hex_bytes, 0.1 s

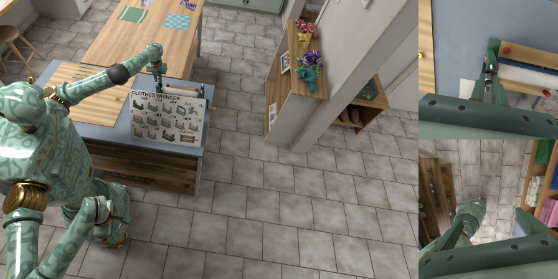R -285 946 202, 0 100 0, 12 0 -99, 110. L -221 1024 1070, 0 100 -1, 99 0 -13, 15. Base. Camera 1219, 7 84 54, 100 -9 0

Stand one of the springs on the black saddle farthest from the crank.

8008008008008008000008017FF816800800800FF1800800800
